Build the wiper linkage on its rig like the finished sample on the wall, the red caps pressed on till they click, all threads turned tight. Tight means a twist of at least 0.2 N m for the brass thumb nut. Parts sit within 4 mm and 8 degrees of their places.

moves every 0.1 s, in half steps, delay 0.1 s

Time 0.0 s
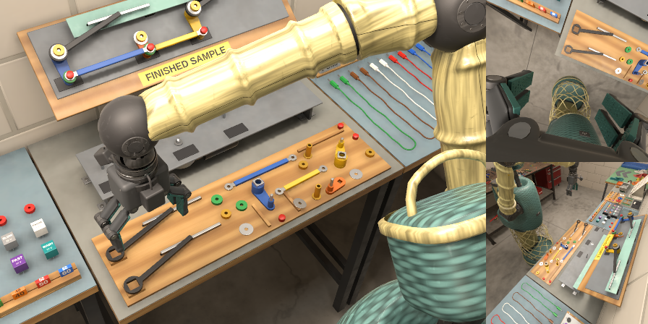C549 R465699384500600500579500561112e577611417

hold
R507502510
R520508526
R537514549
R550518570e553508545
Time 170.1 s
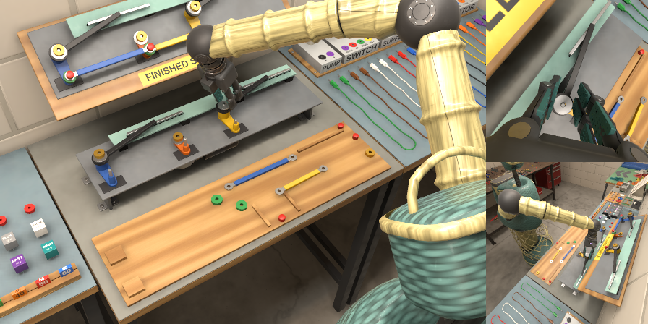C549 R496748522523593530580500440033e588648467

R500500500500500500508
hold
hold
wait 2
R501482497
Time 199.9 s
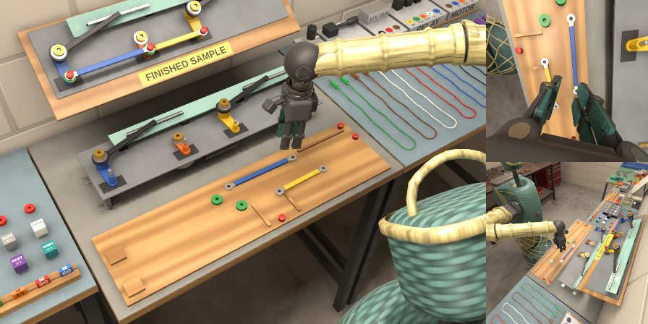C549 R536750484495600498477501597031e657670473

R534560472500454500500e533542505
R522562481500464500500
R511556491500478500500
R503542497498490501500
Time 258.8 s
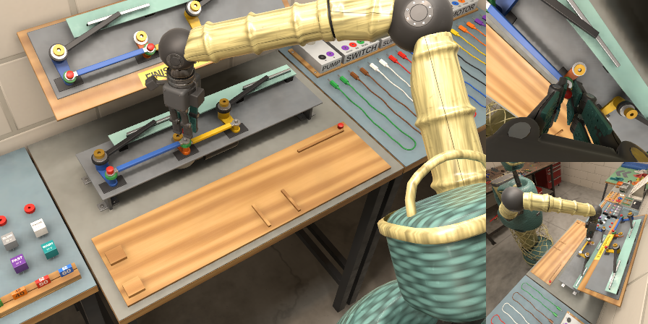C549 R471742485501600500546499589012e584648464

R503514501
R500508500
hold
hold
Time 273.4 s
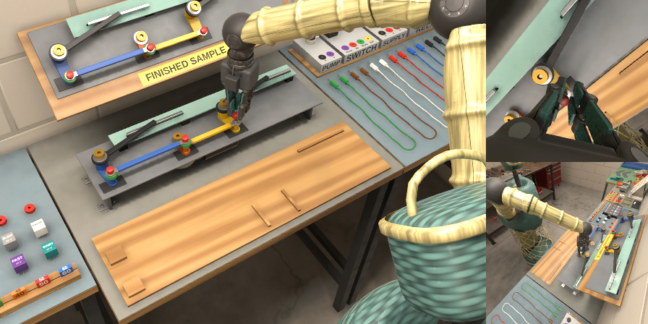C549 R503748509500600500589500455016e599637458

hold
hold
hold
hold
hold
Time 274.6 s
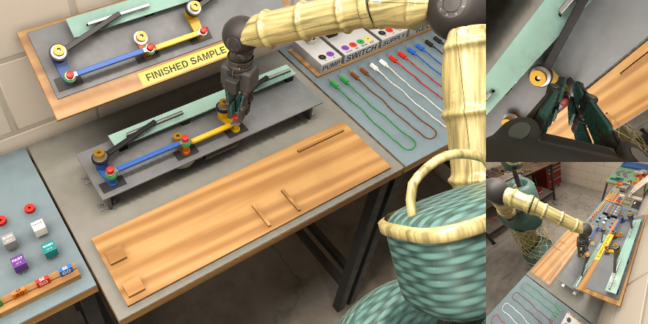C549 R503749509500600500589500454016e599637459

R499508498
R500508500
R500508500
hold
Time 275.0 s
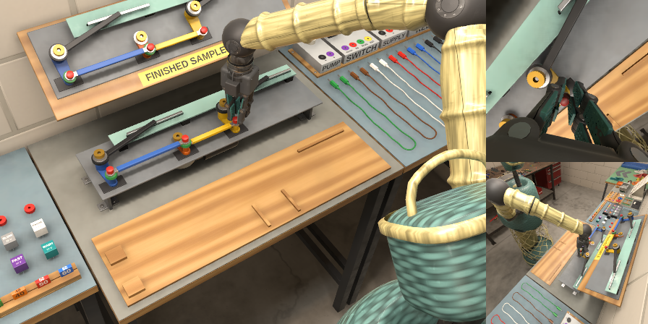C549 R503751509500600500589500454016e598638459

R500500500
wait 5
R499506498
R499514498
R499522498
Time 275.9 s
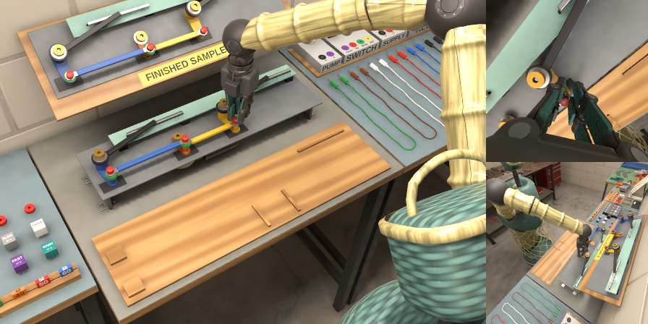C549 R503751509500600500589500454016e598638459

R500526500
R500526500
hold
hold
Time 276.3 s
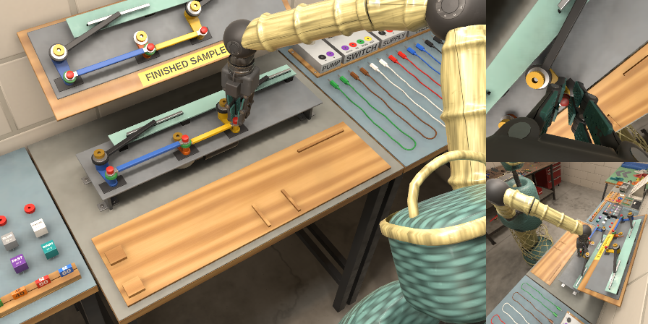C549 R504752509499600499589500454016e598638460

hold
R499518498
R499510498
R499500498
R499494498
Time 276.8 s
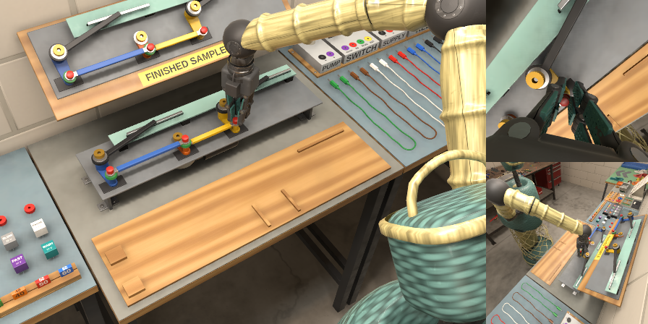C549 R504752509500600499589500454016e598638459

R499492498502500499500
hold
hold
hold
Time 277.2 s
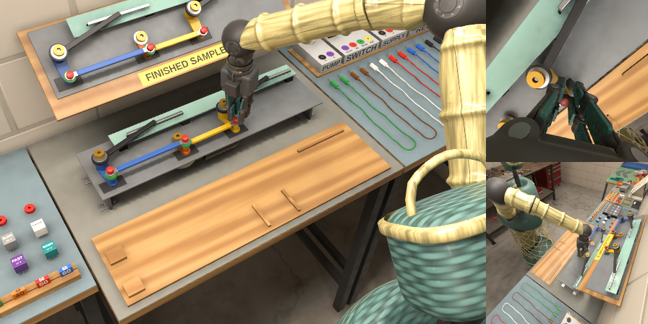C549 R504751509501600500589499454016e597637458

hold
R499498498500500500500
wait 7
R499498498500500500510
R499498498500500500507
hold
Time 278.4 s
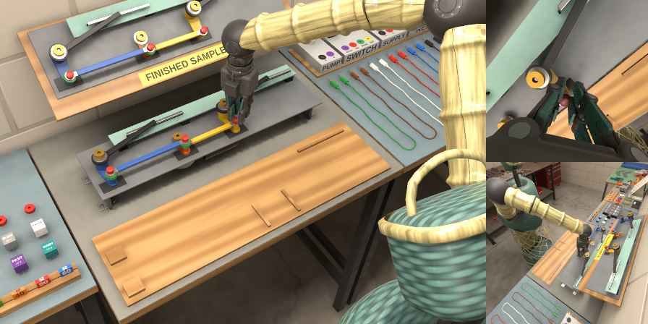C549 R503751509501600500589499454019e597637458

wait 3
R500500500
hold
R500502500
hold
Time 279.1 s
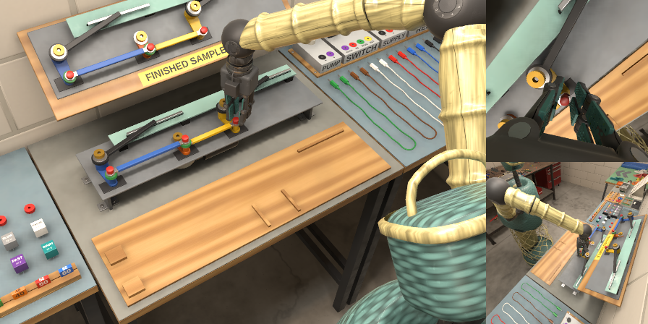C549 R503751509501600500589499454023e597637458

R500500500501500502500
hold
hold
R500496500
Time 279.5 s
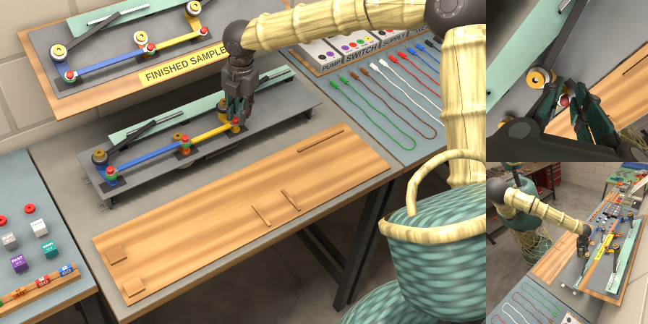C549 R504752509500600500589500454023e597637458

R500478500
R502454499500500500540
R508430492500500500540e522476481
R515420485500500500540e533470477
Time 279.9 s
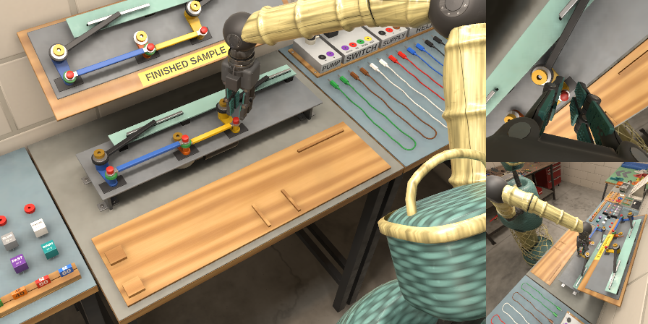C549 R504745509500600500589500454029e599635457

R533420475500500500540e549464467
R550426460499500498518e562460462
R565436449e575460458
R572448444e582464457
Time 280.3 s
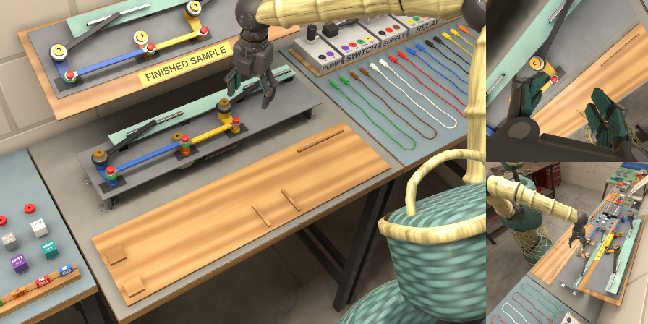C549 R512728503500600500589500454081e609628450

R575458443e585468456
R577462442e585474456
R575462443e585478456
R572466444e581484455
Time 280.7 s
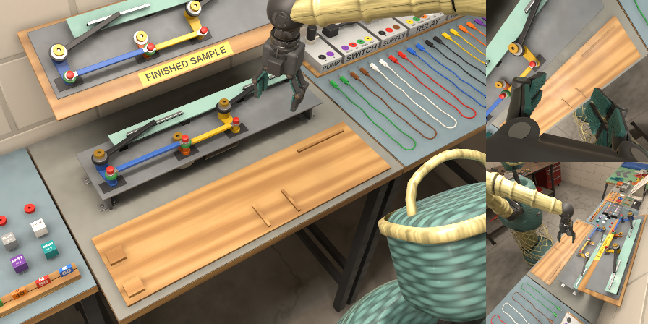C549 R528719490500600501589500454081e627620440

R555474456e563488464
R537484470e540494478
R518492486
hold
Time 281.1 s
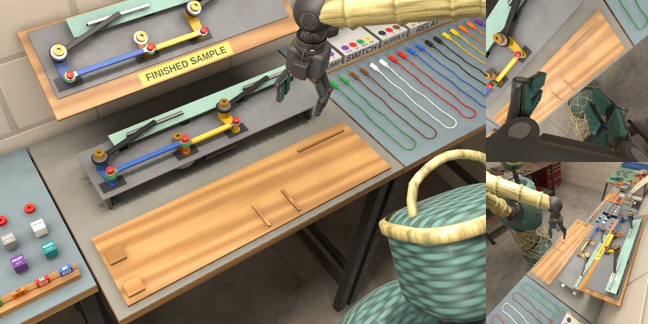C549 R539714482500600500589500454081e642618432

hold
hold
hold
R499500498
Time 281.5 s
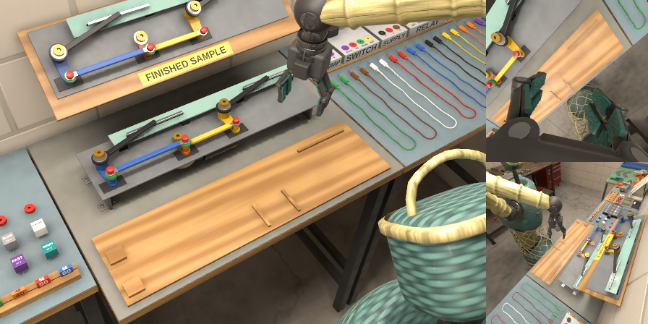C549 R539714482500600500589500454081e642618432

hold
hold
hold
hold
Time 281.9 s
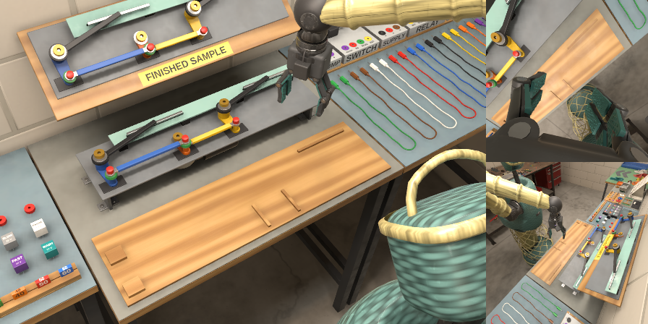C549 R539714482501600500589500454081e642618432

hold
hold
hold
hold
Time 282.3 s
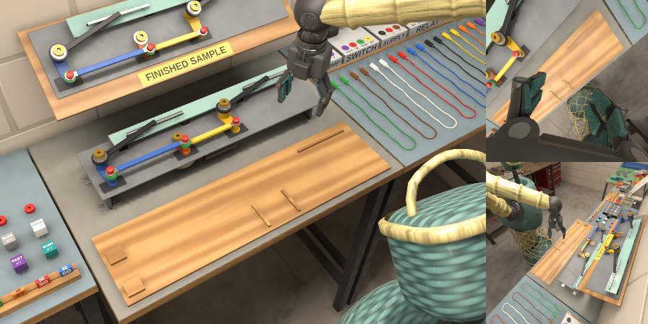C549 R539714482501600500589500454081e642618432

done
